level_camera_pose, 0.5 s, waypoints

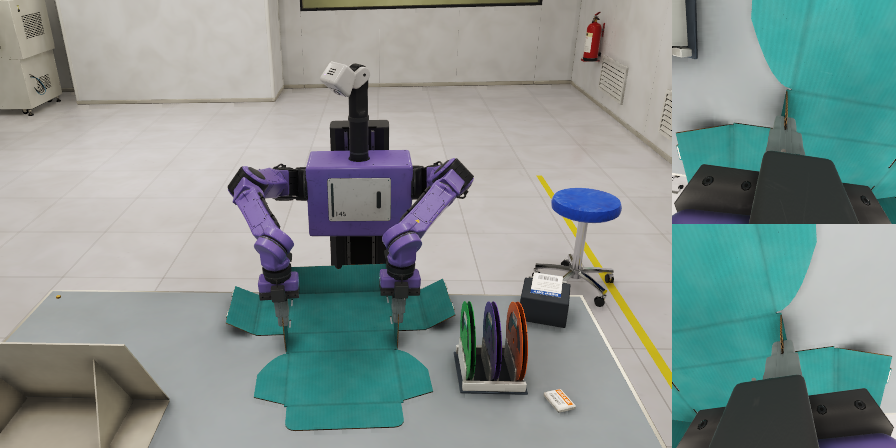R -158 860 1287, 4 100 0, -100 4 -1, 2. L 128 860 1290, -4 100 0, -100 -4 -2, 2. Base. Camera 1744, -1 42 91, 100 3 0
R460715572504600500400504499002 L532715573496600500400496498002 B500500500

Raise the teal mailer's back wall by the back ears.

R460715568503600499400503505000 L531715564497600500400497506000
